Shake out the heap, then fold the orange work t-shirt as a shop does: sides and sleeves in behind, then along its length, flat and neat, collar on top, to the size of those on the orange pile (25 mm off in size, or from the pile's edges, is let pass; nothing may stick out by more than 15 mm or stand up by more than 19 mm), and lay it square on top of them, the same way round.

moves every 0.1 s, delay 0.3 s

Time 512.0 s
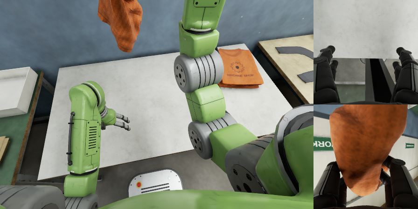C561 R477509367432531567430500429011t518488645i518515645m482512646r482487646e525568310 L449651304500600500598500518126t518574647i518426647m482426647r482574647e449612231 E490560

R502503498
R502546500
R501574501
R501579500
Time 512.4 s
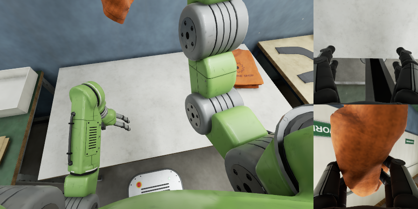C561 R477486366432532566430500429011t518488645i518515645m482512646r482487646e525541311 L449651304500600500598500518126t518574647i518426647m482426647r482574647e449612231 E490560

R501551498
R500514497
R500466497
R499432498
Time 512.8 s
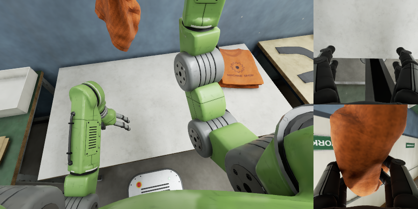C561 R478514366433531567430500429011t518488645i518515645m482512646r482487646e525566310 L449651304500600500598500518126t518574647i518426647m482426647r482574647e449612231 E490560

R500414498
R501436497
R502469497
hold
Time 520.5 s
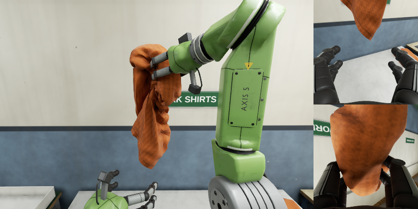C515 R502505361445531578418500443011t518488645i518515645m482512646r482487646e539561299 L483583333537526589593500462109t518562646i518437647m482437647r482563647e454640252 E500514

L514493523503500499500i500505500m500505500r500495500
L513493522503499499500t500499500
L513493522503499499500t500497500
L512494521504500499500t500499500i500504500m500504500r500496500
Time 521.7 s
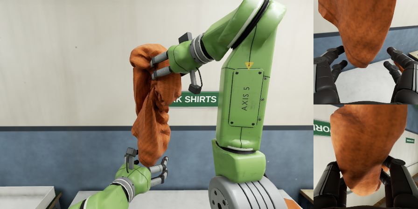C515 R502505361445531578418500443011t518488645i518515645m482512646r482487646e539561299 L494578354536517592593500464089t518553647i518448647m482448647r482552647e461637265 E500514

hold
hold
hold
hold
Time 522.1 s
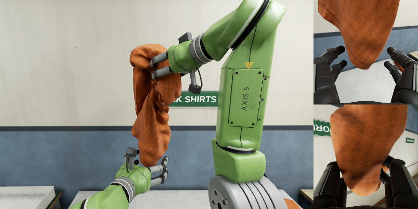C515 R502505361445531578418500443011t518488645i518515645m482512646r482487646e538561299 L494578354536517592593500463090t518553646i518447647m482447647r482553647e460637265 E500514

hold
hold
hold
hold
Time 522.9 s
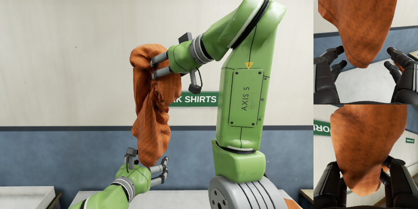C515 R502505361445531578418500443011t518488645i518515645m482512646r482487646e539561299 L494578354536517592593500463090t518553646i518447647m482447647r482553647e461637265 E500514

hold
hold
hold
L499498496t500495500i500502500m500502500r500498500
L498497494t500493500i500505500m500505500r500495500
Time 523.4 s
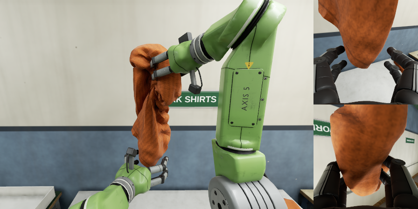C515 R502505361445531578418500443011t518488645i518515645m482512646r482487646e539561299 L494578354536517592593500463090t518553646i518447647m482447647r482553647e461637265 E500514

L498497495
Lt500498500i500505500m500505500r500495500
Li500505500m500505500r500495500
Lt500499500i500505500m500505500r500495500
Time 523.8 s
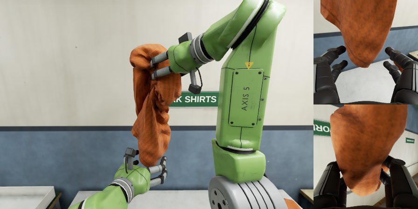C515 R502505361445531578418500443011t518488645i518515645m482512646r482487646e539561299 L493578352536517592593500463082t518548646i518450647m482450647r482550647e460637265 E500514

Lt500498500i500505500m500505500r500495500
Lt500497500i500505500m500505500r500495500
L501499497t500496500i500505500m500505500r500495500
Lt500495500i500505500m500505500r500495500
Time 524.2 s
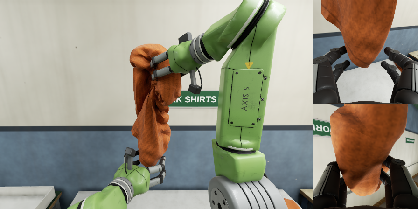C515 R502505361445531578418500443011t518488645i518515645m482512646r482487646e539561299 L493578352536517592593500463075t518546646i518456647m482456647r482544647e460637265 E500514

Lt500495500i500505500m500505500r500495500
L500499498t500495500i500505500m500505500r500495500
Lt500495500i500505500m500505500r500495500
Lt500495500i500505500m500505500r500495500
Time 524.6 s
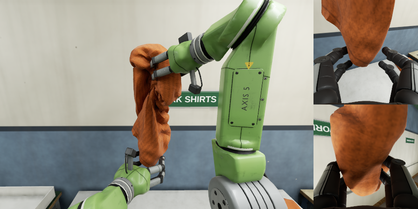C515 R502505361445531578418500443011t518488645i518515645m482512646r482487646e539561299 L493577352536517592593500463064t518541646i518462647m482462647r482538647e460637265 E500514

Lt500495500i500505500m500505500r500495500
Lt500495500i500505500m500505500r500495500
Lt500495500i500505500m500505500r500495500
Lt500495500i500505500m500505500r500495500
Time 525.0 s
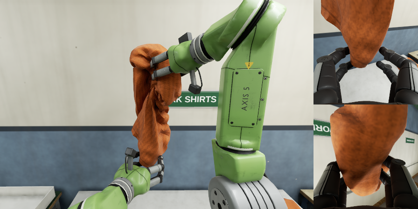C515 R502505361445531578418500443011t518488645i518515645m482512646r482487646e539561299 L493577352536517592593500463052t518535646i518467647m482467647r482533647e461637265 E500514

Lt500495500i500505500m500505500r500495500
Lt500495500i500505500m500505500r500495500
Lt500495500i500505500m500505500r500495500
Lt500495500i500505500m500505500r500495500
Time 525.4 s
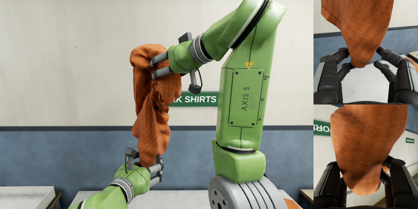C515 R502505361445531578418500443011t518488645i518515645m482512646r482487646e539561299 L493577352536517592593500463039t518529647i518473647m482473647r482527647e460637265 E500514

Lt500495500i500505500m500505500r500495500
Lt500495500i500505500m500505500r500495500
Lt500495500i500506500m500506500r500494500
Lt500495500i500506500m500506500r500494500
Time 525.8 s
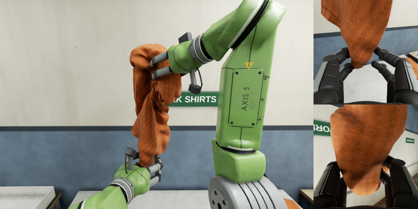C515 R502505361445531578418500443011t518488645i518515645m482512646r482487646e539561299 L493577352536517592593500463027t518522646i518479647m482479647r482521647e460637265 E500514

Lt500495500i500506500m500506500r500494500
Lt500495500i500506500m500506500r500494500
Lt500495500i500506500m500506500r500494500
Lt500495500i500506500m500506500r500494500
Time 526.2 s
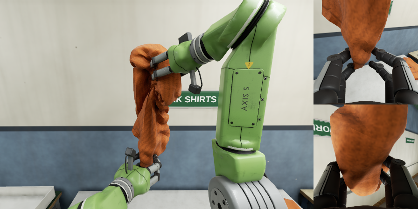C515 R502505361445531578418500443011t518488645i518515645m482512646r482487646e539561299 L493577352536517592593500463014t518516646i518486647m482486647r482514647e460637265 E500514

Lt500495500i500506499m500506499r500494499
Lt500495500i500506499m500506499r500494499
Lt500495500i500506499m500507499r500493499
Lt500494499i500507499m500508499r500492499
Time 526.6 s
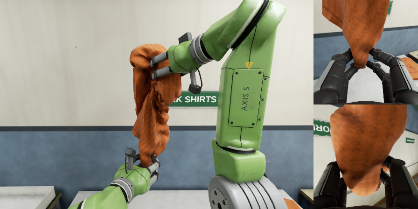C515 R502505361445531578418500443011t518488645i518515645m482512646r482487646e539561299 L493577352536517592593500463001t518509647i518493647m482492647r482508647e460637265 E500514

Lt500497499i500505498m500505498r500495498
Lt500484492i500523488m500524487r500476487
Lt500472483i500539473m500539473r500461473
Lt500465476i500547461m500548460r500452460
hold
Li500544464r500453461
hold
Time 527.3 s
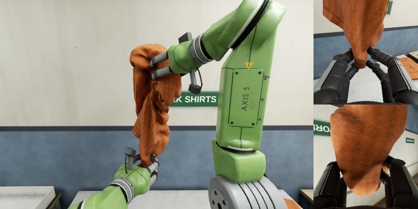C515 R502505361445531578418500443011t518488645i518515645m482512646r482487646e539561299 L493577352536517592593500463000t519507647i518493648m482493649r482507648e460637265 E500514

hold
Lt500468478i500544463
hold
hold
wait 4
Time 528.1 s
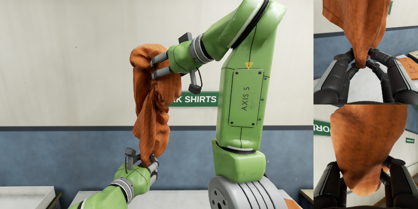C515 R502505361445531578418500443011t518488645i518515645m482512646r482487646e539561299 L493577352536517592593500463000t519505646i518495647m482493648r482507648e460637265 E500514

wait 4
R509506498499501499500 L490492500498498495500
R519513497499503499500 L479484502496496490500
R524517498498503499500 L474481502494495488500
R524517498498503499500 L475481502494495488500
R523517497498503499500 L475481502494495488500
R523517497498503498500 L474481502495495488500
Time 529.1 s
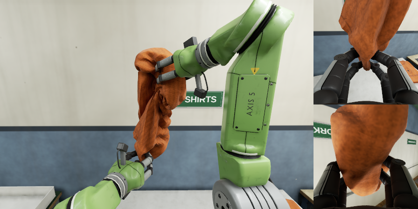C515 R507509361448532579417500445011t518488645i518515645m482512646r482487646e541563299 L488574353534518592594490467000t519505646i518495647m482493648r482507648e460635267 E500514

R521518497498503498500 L475479502495495487500
R519519497498503499500 L478478502495495487500
R516522497497503499500 L482475501494495487500
R514525497496502498500 L486473501494494487500
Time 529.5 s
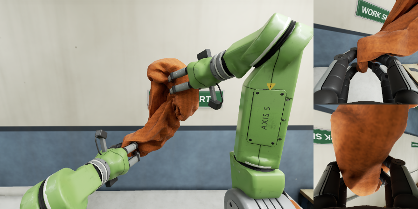C515 R517516361452536580415500448011t518488645i518515645m482512646r482487646e547569298 L477566354531520593592471475000t519505647i518495647m482493648r482507648e455628274 E500514

R512528497496502498500 L489470501495494486500
R510529496496503498500 L491468501495495486500
R510530496496503498500 L491467500495495486500
R509530496497503498500 L492468500495495486500
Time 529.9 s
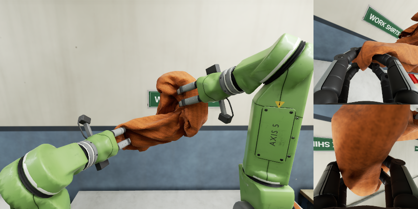C515 R524526360455540580413500451011t518488645i518515645m482512646r482487646e551576297 L470556356528522593587452485000t519505647i518495647m482493648r482507648e452618280 E500514

R509530496496502498500 L492468500495494486500
R509529496496502498500e501519488 L491468500495495486500
R510529496496503497500 L491468500495495486500
R509528496497503498500 L492470500496495487500
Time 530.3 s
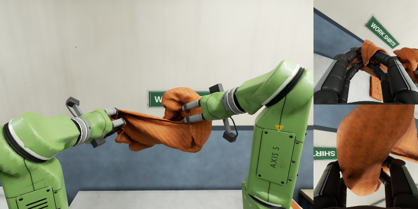C515 R528539359459544580411500454011t518488645i518515645m482511646r482486646e552586294 L467543357526524593576435495000t519505647i518495647m482493648r482507648e450605287 E500514

R506519498498502498500 L494480499498496491500
R504507499
hold
Lt500468477
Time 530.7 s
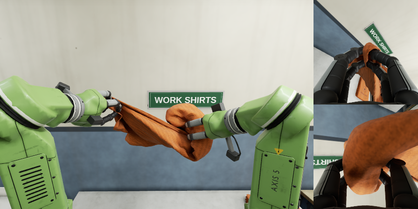C515 R531552358462549579410499457011t519488645i518515645m482511645r482486646e553595289 L464532358525526593563422505000t519505647i518495647m482493648r482507648e449592290 E500514

L497498498
hold
R502500499500500499500
hold
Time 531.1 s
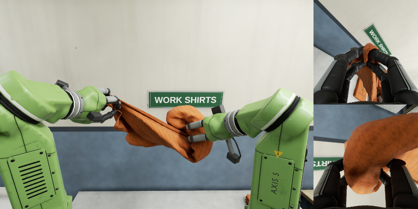C515 R531553358463550578410499457011t519488645i518516645m482511645r482486646e553596289 L464531358525526593561421506000t518505647i518495647m482493648r482507648e448591291 E500514

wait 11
Rt499526486i500461477m500461475r500539475
Rt499500502i500487498m500488497r500512497
Rt500457507i500534507m500537507r500465506
Rt500444502i500555501m500557502r500444501
Rt500450496i500559494m500564494r500439494
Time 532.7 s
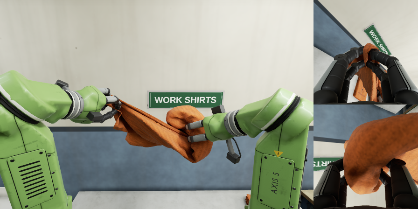C515 R531553358463550578410499457012t519488646i518516646m482511646r482486646e553596289 L464531358525526593561421506000t518505647i518495647m482493648r482507648e448591291 E500514

Rt500473493i500532493m500535493r500466493
Rt500490496i500510496m500512496r500489496
Rt500497499
Ri500499500m500499500r500501500
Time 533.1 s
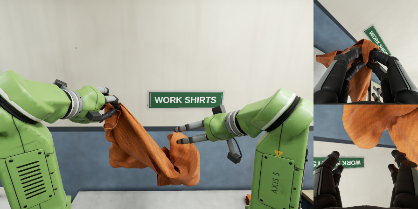C515 R532553358463550578409500457125t519430648i518571648m482570648r482429648e553596289 L463531358524526594561421506000t518505647i518495647m482493648r482507648e448591291 E500514

Rt500502500
hold
Rt500501500
hold
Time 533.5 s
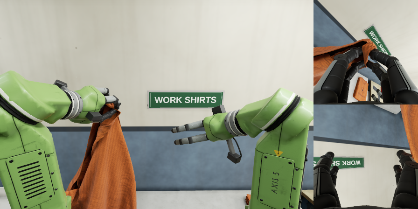C515 R532553358463550578410500457126t519424646i518574646m482574647r482426646e553596289 L463531358524526594561421506000t518505647i518495647m482493648r482507648e448591291 E500514

hold
hold
hold
R504504498499501500500 L501494498499498493500
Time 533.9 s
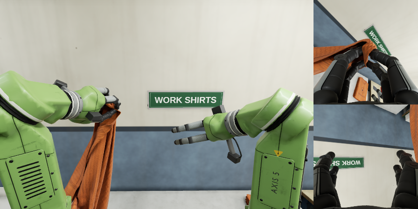C515 R532553358463550578410500457126t519426646i518574646m482574646r482426646e553596289 L463531358524526594561421506000t518505647i518495647m482493648r482507648e448591291 E500514

R507509497499503499500 L501489499498496486500
R509511497499503499500 L502487499497495483500
R509511497498503499500 L502487499497495484500
R509511497498503499500 L501487500498495484500
